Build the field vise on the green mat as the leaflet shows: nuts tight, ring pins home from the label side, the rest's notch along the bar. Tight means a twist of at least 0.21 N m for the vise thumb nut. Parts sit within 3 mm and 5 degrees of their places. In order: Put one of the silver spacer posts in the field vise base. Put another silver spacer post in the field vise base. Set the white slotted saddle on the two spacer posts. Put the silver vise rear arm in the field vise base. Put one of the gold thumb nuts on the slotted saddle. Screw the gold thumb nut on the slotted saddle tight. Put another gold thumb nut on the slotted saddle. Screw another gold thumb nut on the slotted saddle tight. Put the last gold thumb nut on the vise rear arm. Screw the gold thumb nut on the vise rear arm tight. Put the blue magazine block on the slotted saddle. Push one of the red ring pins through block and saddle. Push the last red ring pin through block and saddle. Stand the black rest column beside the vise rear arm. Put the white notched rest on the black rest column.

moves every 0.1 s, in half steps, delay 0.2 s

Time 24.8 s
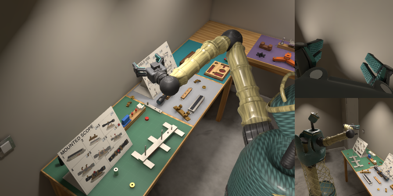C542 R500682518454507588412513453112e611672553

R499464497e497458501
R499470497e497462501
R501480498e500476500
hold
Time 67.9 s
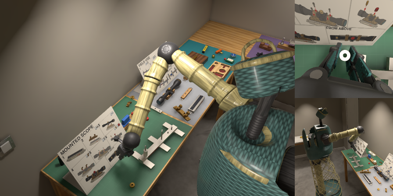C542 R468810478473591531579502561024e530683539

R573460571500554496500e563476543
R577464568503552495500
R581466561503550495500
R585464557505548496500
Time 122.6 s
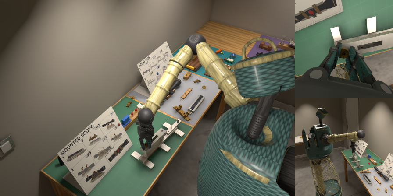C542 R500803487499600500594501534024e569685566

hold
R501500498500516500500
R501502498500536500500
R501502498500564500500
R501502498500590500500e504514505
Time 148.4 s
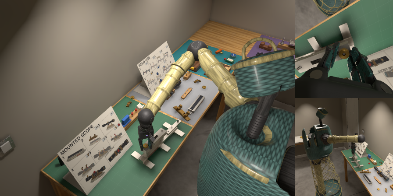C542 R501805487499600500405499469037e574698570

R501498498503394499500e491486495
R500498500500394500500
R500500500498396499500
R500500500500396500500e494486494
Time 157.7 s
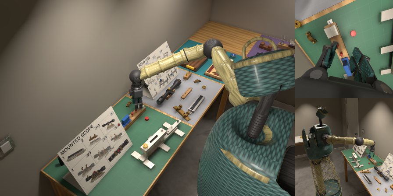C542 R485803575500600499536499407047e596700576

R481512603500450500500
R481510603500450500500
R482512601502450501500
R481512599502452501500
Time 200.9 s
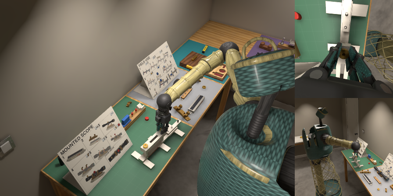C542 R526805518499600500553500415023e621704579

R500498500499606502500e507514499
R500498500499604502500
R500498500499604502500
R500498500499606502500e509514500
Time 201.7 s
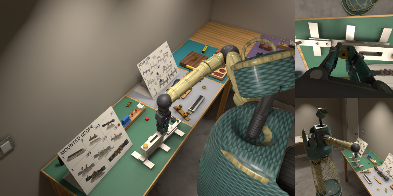C542 R526805518499600500415499448023e623710579

R500498500498604504500
R500498500498604504500
R500498500499598502500
R500498500499562502500
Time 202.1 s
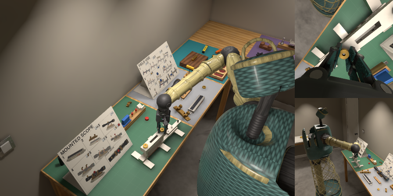C542 R526805518499600500403499524023e624712579

hold
R500498500500504500500
hold
hold
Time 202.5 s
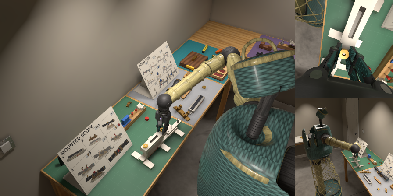C542 R526805518499600500418499558023e625712579

R500498500502498501514
R500498500502492501500
R500498500500480500500
R501498498500464500500e504502500
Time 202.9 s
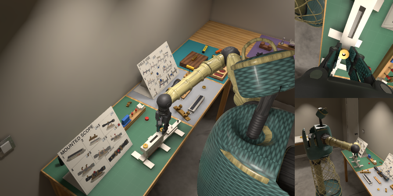C542 R526805518499600500418499557031e625712579

R501500498500436500500
R501500498500410500500
R498500499502396501500
R498498499502394501500e494492499
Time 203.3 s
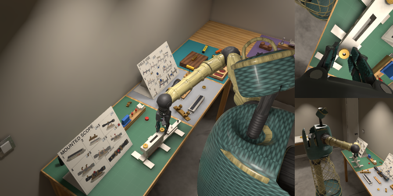C542 R526805518498600499403499524037e625712579

R499498497503396499500
R501498498501396498500e495492502
R498498499500394500500
R500502500500394500500
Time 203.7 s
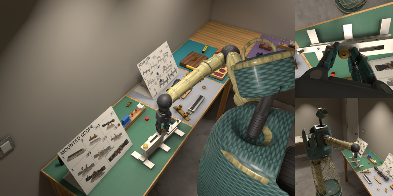C542 R526805518498600500415499448037e624710579

R501500498503396499500e497496501
R498498499502396501500
R498500499500396500500
R498498499502394501500
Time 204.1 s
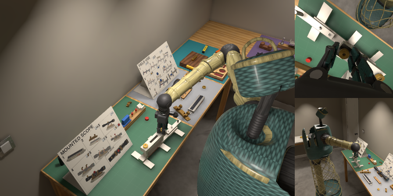C542 R526805518499600500477500403037e623708579

R499500497503394499500e495488502
R501498498503394499500
R501500498501396498500e497492501
R500500500500396500500
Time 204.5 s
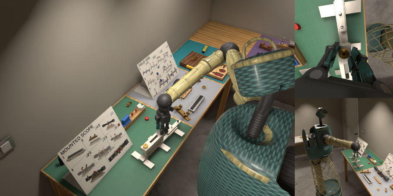C542 R526805518498600500553501415037e622705579

R500500500500396500500
R498498499503394499500e491488500
R499498497503394499500
R499500497501396498500
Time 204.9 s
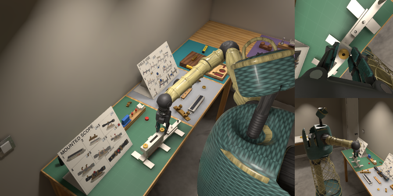C542 R526805518498600500599502487037e621702579

R501500498500396500500e498490499
R500498500500394500500
R501500498502394501500e498492499
R498498499502396501500
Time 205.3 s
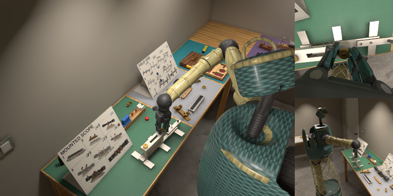C542 R526805518498600499585502553037e620700578

R501500498503396499500e492492498
R498498499503394499500
R498500499501394498500
R498500499501402498500e493488501
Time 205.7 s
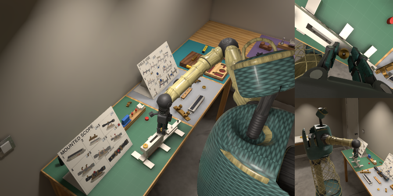C542 R526805518498600500512500599037e618697578

R499498497500438500500
R501498498
hold
R500500500502500501463
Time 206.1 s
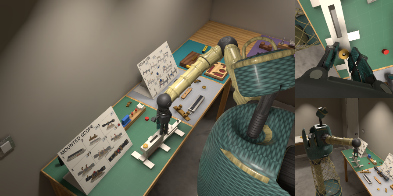C542 R526805518499600499466500594037e617696578

hold
hold
hold
R499498497500504500500
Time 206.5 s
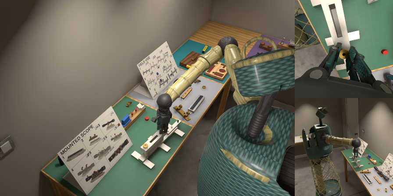C542 R526805518498600500466499594024e618696578

R499498497500516500500
R499498497498534499500
R501498498498564499500
R501498498498590499500e506512501
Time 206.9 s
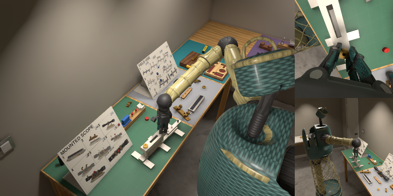C542 R526805518498600500478500598023e618696578

R500498500497604501500
R500498500497606501500e507514499
R500498500497606501500
R500498500497606501500e509514500
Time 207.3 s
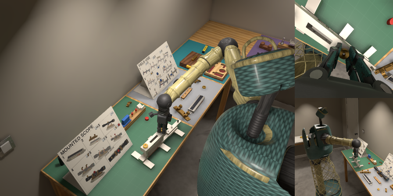C542 R526805518499600500540500592023e618698578

R500498500497606501500
R500498500497606501500e509514500
R500498500499606502500
R500498500499604502500e515518501
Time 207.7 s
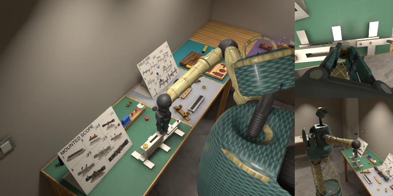C542 R526805518499600500596501527023e619701579

R500498500499606502500
R500498500499606502500
R500498500499606502500
R500498500499606502500e515516501
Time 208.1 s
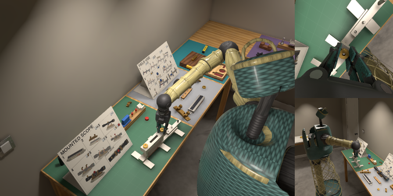C542 R526805518499600500591501459023e621703579

R500498500499606502500
R500498500499606502500
R500498500499604502500
R500498500499604502500e511510501
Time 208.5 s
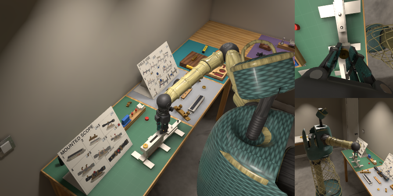C542 R526805518499600500535500406023e622706579

R500496500499606502500
R500496500499606502500
R500496500499606502500e509514500
R500496500499606502500
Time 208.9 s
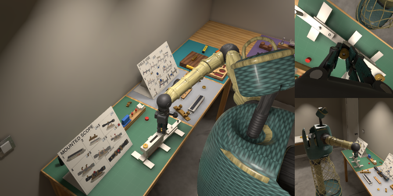C542 R526805518499600500458499409023e623707579

R500496500499606502500
R500496500499604502500e512512499
R500496500499604502500
R500496500499606502500
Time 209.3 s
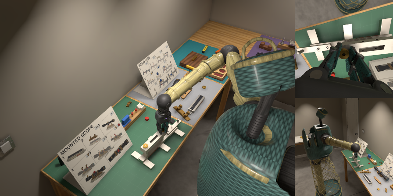C542 R526805518499600500406499466023e623710579

R500496500499606502500
R500496500499598502500e513512500
R500496500501562503500
hold
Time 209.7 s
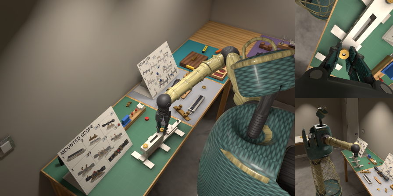C542 R526805518499600500413500549023e625713579

hold
hold
R500496500501498503513
R500496500501494503500
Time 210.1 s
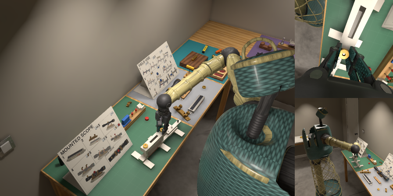C542 R526805518499600500418500558023e625713579

R500496500502482501500
R501500498500464500500
R499500497500434500500
R500500500503408499500
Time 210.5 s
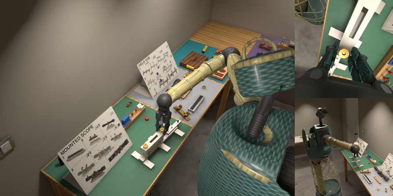C542 R526805518498600500413499550036e625713579

R500500500503398499500e497494501
R499498497500396500500
R499498497500396500500
R498498499502394501500
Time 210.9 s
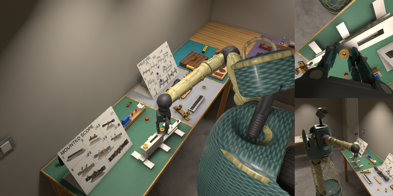C542 R526805518499600500401499485036e625711579

R501500498503394499500e497492501
R501500498501394498500
R501500498501394498500
R498498499502396501500e494488499
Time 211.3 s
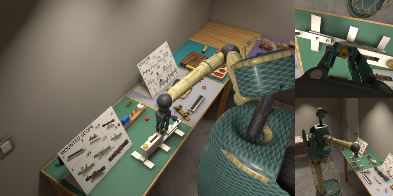C542 R526805518499600500450499414036e623708579

R498498499502396501500
R501500498501394498500e496494500
R500500500501394498500
R498500499500396500500
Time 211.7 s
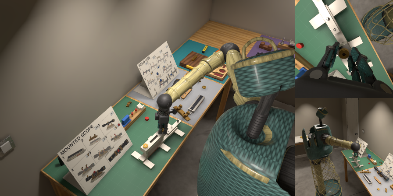C542 R526805518498600500526500403036e622706579

R498498499500396500500e494488499
R501498498502396501500
R501500498502394501500e496494498
R498500499503394499500
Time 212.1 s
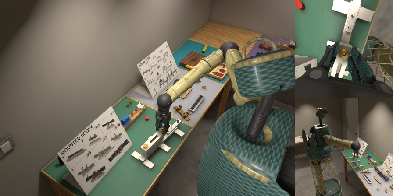C542 R526805518498600499581501442036e622704579

R498500499501394498500
R498498499501396498500e495486502
R501498498500396500500
R501500498502394501500e494488499
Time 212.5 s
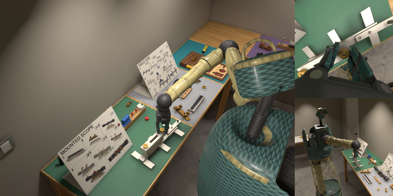C542 R526805518498600500599502517036e620701578

R501500498502394501500e496494498
R499498497503396499500
R498498499503396499500
R500498500501394498500e494488499
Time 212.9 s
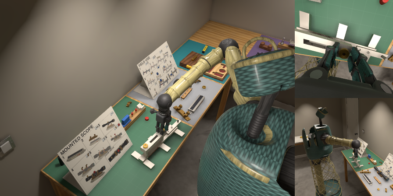C542 R526805518498600500550501587036e619699578

R500500500500394500500
R501500498500402500500
R499500497502440501500
R498498499502478501500
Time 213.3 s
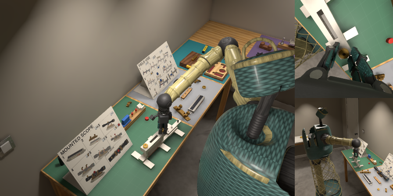C542 R526805518498600499483500599036e618697578

hold
R501500498500500500463
hold
hold
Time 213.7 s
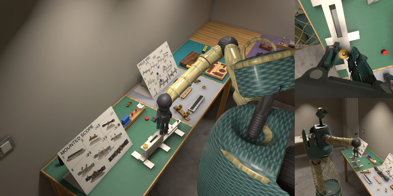C542 R526805518498600500466499594030e618695578

hold
R498500499498504499500
R498500499498516499500e502506501
R498500499500534500500
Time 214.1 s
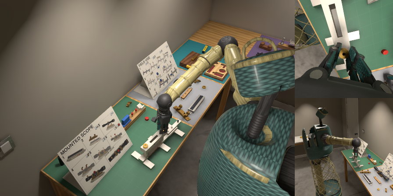C542 R526805518498600500466499594025e618695578

R498498499498564499500e508514502
R498498499498592499500
R500498500498604499500
R500498500497606501500
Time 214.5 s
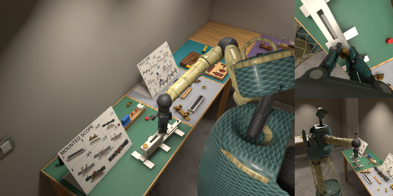C542 R526805518499600500511500599024e618697578

R500498500497606501500e509514500
R500498500497606501500
R500498500497606501500e511516501
R500498500497606501500
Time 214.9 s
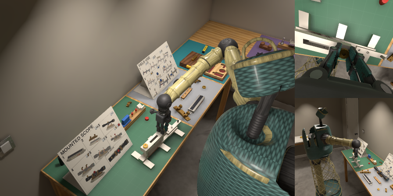C542 R526805518499600500578500562024e619699578

R500498500499606502500
R500498500499606502500e515518501
R500498500499604502500
R500498500499604502500
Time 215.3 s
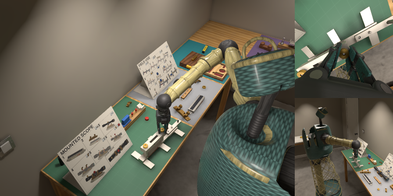C542 R526805518499600500600501497024e620701579

R500498500499606502500
R500498500499606502500e509510500
R500498500499604502500
R500498500499606502500e507512499
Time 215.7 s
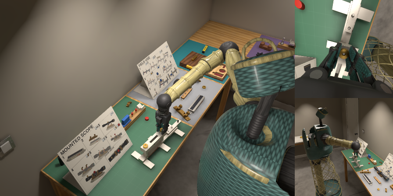C542 R526805518499600500569500427024e621704579

R500498500499606502500
R500498500499606502500e507512499
R500498500500606500500
R500498500498606499500e506516501
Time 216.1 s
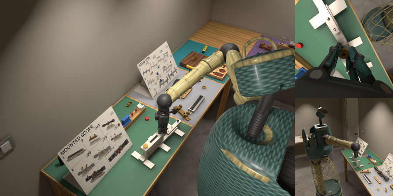C542 R526805518498600500497500400024e622706579

R500496500497606501500
R500496500499602502500
R500498500500474500500e497498501
hold
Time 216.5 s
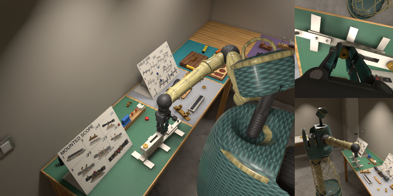C542 R526806518498600499428498430024e624709579

R501498498
hold
hold
R501498498500496500520
